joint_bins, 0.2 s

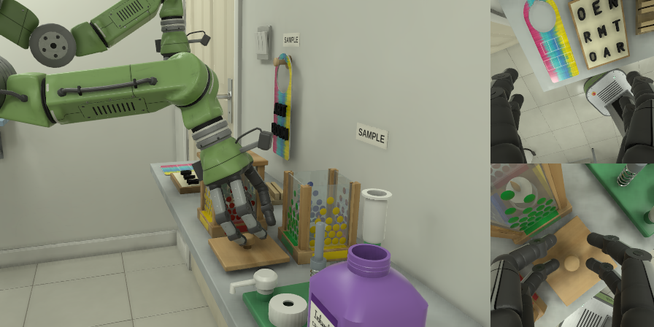R joints 35 -36 69 64 142 87 -87, 405 -489 53, 21 -40 -89, -88 -47 0, 36, tips 18 -26 147, 18 26 147, -18 26 147, -18 -26 147. L joints -19 51 -7 80 108 166 170, 616 -1 219, 6 -8 -99, -71 -70 1, 126, tips 18 74 147, 18 -74 147, -18 -74 147, -18 74 147. Torso joints 799. Camera -69 -959 333, 67 70 -25, 72 -69 1

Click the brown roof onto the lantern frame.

128 130 124 126 129 123 131 48 128 134 128 128 121 128 128 121 128 128 133 128 128 128 128 128 128 128 128 255 128 128 128 128 128 128 128 128 128 128 128 128 128
